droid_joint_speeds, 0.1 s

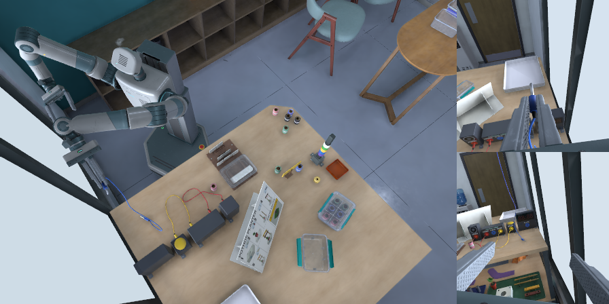R joints 155 26 128 133 64 88 -152, 411 -332 309, 50 84 -21, 78 -54 -33, 128. L joints 147 18 -118 71 -99 111 88, 661 319 656, 40 74 -54, 88 -48 0, 13. Torso joints 640. Base. Camera 739 950 1786, -35 -21 -91, -48 88 -2

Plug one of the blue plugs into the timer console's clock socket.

[0.02, -0.02, -0.01, 0.01, 0.00, 0.01, 0.02, 0.00, 0.00, 0.13, -0.17, 0.57, 0.38, -0.03, 0.74, 1.00, -0.008, 0.000, 0.000, 0.00]
